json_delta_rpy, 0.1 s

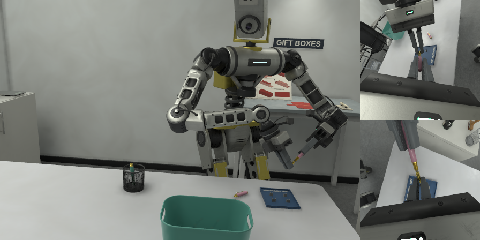R 423 -86 110, 38 39 -84, 92 -8 38, 7. L 414 -10 149, 10 -86 -50, -68 31 -67, 10. Base. Camera 1198 -893 528, -87 42 -25, 43 90 3

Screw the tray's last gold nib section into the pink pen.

{"right": {"position": {"x": -0.3, "y": 2.0, "z": 1.3}, "grip": 0.00}, "left": {"grip": 0.00}}
